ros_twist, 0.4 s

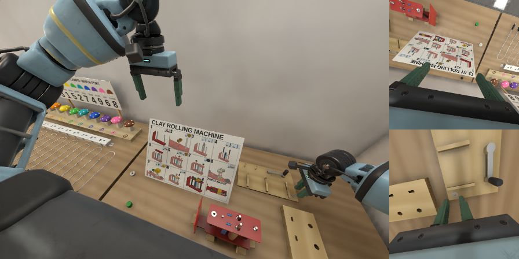R 505 -319 61, 0 1 -100, 100 5 0, 24. L 440 235 434, 0 0 -100, 0 100 0, 110. Base. Camera 135 26 617, 72 24 -65, 31 -95 0

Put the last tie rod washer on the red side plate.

right_twist: {linear: {x: 0.004, y: -0.010, z: -0.010}, angular: {x: -0.01, y: 0.01, z: -0.07}}
right_gripper: {position: 0.024}
left_twist: {linear: {x: 0.000, y: 0.000, z: 0.000}, angular: {x: 0.00, y: 0.00, z: 0.00}}
left_gripper: {position: 0.110}
cmd_vel: {linear: {x: 0.000, y: 0.000}, angular: {z: 0.000}}
